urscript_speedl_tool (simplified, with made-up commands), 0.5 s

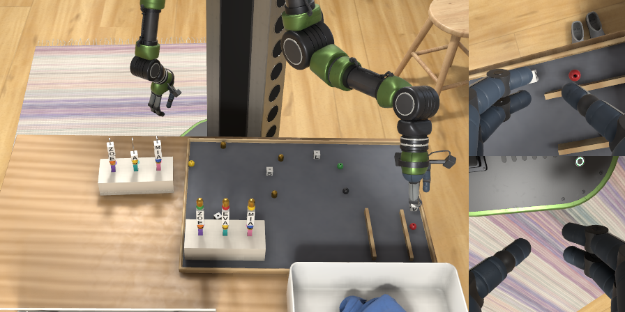R -207 1596 1721, -1 100 0, -62 0 -78, 27, tips 0 -23 145, 12 22 147, -12 22 147. L 452 1184 1001, 30 95 0, -32 10 -94, 26, tips 0 22 145, 12 -21 147, -12 -21 147. Base. Camera 2102, 2 73 68, 100 -2 0

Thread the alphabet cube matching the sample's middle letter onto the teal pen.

right: speedl(in_tool([0.000, 0.000, 0.000, 0.00, 0.00, 0.00]), a=5)
right: rq_move(200)
right: set_thumb([0.000, 0.000, 0.000])
right: set_index([0.000, 0.000, 0.000])
right: set_middle([0.000, 0.000, 0.000])
left: speedl(in_tool([-0.007, -0.043, 0.031, -0.05, -0.40, -0.56]), a=5)
left: rq_move(203)
left: set_thumb([0.000, 0.000, 0.000])
left: set_index([0.000, 0.000, 0.000])
left: set_middle([0.000, 0.000, 0.000])
set_base([0.000, 0.000, 0.000])
